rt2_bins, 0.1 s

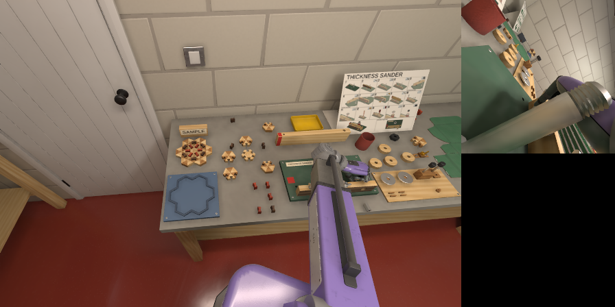R 631 -169 45, -20 -52 -83, 33 -83 44, 0, tips 15 35 121, 16 61 122, 6 33 80, -8 30 73, -16 31 63. Base. Camera 26 196 831, 57 20 -80, 33 -94 0

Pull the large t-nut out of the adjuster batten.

0 127 128 127 154 139 129 255 128 131 126 129 125 126 129 127 127 128 128 127 128 128 127 128 128 128
